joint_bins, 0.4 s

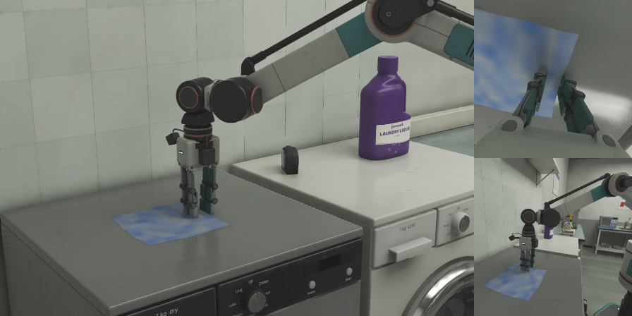R joints 19 68 119 1 89 28, 812 -265 21, 1 1 -100, -73 -69 -2, 31. Torso joints 148. Camera 479 1189 552, 16 -95 -27, -99 -16 -1

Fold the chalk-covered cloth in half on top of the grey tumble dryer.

126 132 124 128 128 131 25 128
